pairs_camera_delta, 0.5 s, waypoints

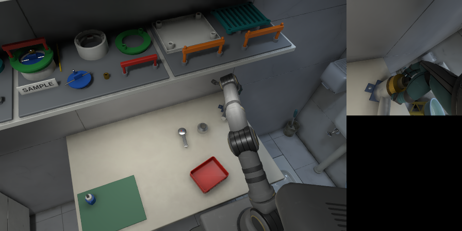R 297 -94 1229, -3 59 81, 73 -54 42, 47, tips 13 9 104, 18 69 105, 3 69 106. Base. Camera 1053, 1 -58 -81

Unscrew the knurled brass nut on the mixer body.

position x=-2 y=+1 z=+0 rotation rx=-0.2 ry=+14.1 rz=+18.3 grip=-8 thumb thumb_x=+0 thumb_y=+2 thumb_z=+0 index index_x=+0 index_y=-6 index_z=+0 middle middle_x=+0 middle_y=-5 middle_z=+0 | base forward=+0 left=+0 turn_left=+0.0
